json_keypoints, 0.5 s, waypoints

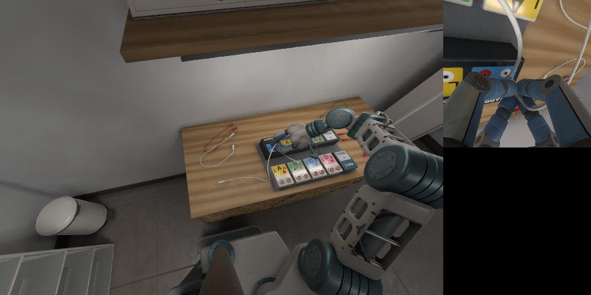R 273 523 105, -52 21 -83, -72 41 56, 5, tips 0 -12 155, 12 0 158, 0 12 157, -11 0 158. Base. Head 78 60. Camera -46 228 698, 10 49 -87, 98 -21 0
{"arm": {"points": [335.4, 497.4, 204.2, 282.1, 517.7, 97.9, 264.1, 527.9, 111.8], "thumb": [0.0, -12.4, 155.4], "index": [11.9, 0.0, 158.3], "middle": [0.0, 11.6, 157.4], "ring": [-10.7, 0.0, 157.8]}, "base": [0.0, 0.0, 0.000], "head": [1.363, 1.048]}

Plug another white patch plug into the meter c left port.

{"arm": {"points": [335.8, 497.3, 192.3, 280.9, 518.5, 87.3, 266.2, 526.8, 98.6], "thumb": [0.0, 15.1, 136.0], "index": [-33.2, 0.0, 118.6], "middle": [0.0, -31.7, 119.1], "ring": [33.4, 0.0, 118.2]}, "base": [-0.1, 0.0, 0.000]}
